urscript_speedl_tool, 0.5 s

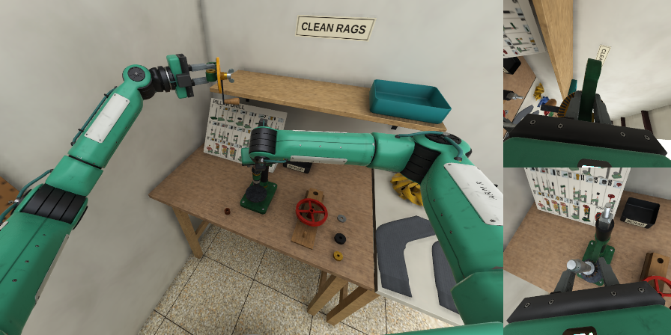R 18 463 529, -6 82 57, 99 0 11, 45. L -125 191 653, 89 0 46, 0 -100 1, 24. Head -5 42. Camera 691, 0 67 74, 100 0 0

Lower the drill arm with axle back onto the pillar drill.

speedl(in_tool([-0.034, 0.002, -0.059, 0.00, 0.00, 0.00]), a=5) # right
rq_move(150) # right
speedl(in_tool([-0.001, 0.000, 0.000, 0.00, 0.00, 0.00]), a=5) # left
rq_move(255) # left
set_head([0.00, 0.00])
